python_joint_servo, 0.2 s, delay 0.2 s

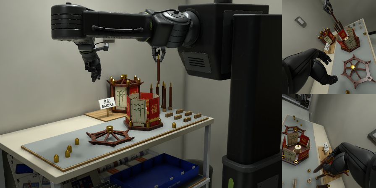R joints 96 39 -101 64 127 -59 -41, 627 -187 305, -11 7 -99, 53 85 0, 3, tips 13 28 104, 13 50 105, 5 37 54, -8 33 49, -17 31 47. L joints 117 81 -124 122 91 -45 -2, 450 274 284, 0 0 -100, -76 65 0, 43, tips 12 -11 104, 20 -67 105, 6 -67 105, -8 -34 55, -18 -33 50. Torso joints 823. Base. Camera -704 883 507, 79 -57 -22, -58 -81 0
right.servo_j([1.670, 0.682, -1.770, 1.119, 2.213, -1.035, -0.713])
right.gripper.move(0.003)
right.move_thumb(0.013, 0.028, 0.104)
right.move_index(0.013, 0.050, 0.105)
right.move_middle(0.005, 0.037, 0.054)
right.move_ring(-0.008, 0.033, 0.049)
right.move_little(-0.017, 0.031, 0.047)
left.servo_j([2.045, 1.418, -2.156, 2.132, 1.586, -0.784, -0.027])
left.gripper.move(0.043)
left.move_thumb(0.012, -0.011, 0.104)
left.move_index(0.020, -0.067, 0.105)
left.move_middle(0.006, -0.067, 0.105)
left.move_ring(-0.008, -0.034, 0.055)
left.move_little(-0.018, -0.033, 0.050)
torso.move(0.823)
base.move(0.000, 0.000, 0.000)

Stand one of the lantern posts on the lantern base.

right.servo_j([1.762, 0.717, -1.796, 1.496, 2.176, -0.981, -0.570])
right.gripper.move(0.000)
right.move_thumb(0.014, 0.038, 0.100)
right.move_index(0.014, 0.040, 0.102)
right.move_ring(-0.008, 0.034, 0.049)
right.move_little(-0.016, 0.031, 0.047)
left.servo_j([2.046, 1.417, -2.156, 2.131, 1.587, -0.785, -0.028])
left.move_thumb(0.013, -0.012, 0.104)
